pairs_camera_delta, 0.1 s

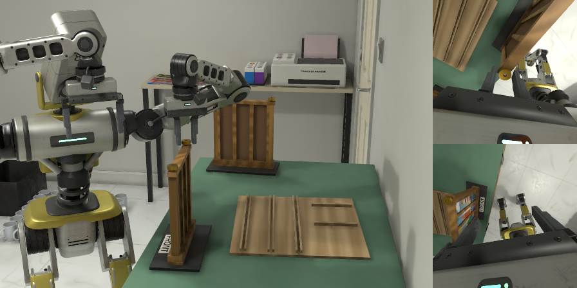R -288 -32 1405, 1 95 30, -94 12 -32, 110. L -83 -11 1641, 1 96 29, -96 9 -27, 33. Base. Camera 762, -1 -95 -30

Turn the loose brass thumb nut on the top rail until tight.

R: position x=+0 y=+0 z=+0 | L: position x=+0 y=+0 z=+0 rotation rx=-0.3 ry=-25.3 rz=-8.0 | base forward=+0 left=+0 turn_left=+0.0
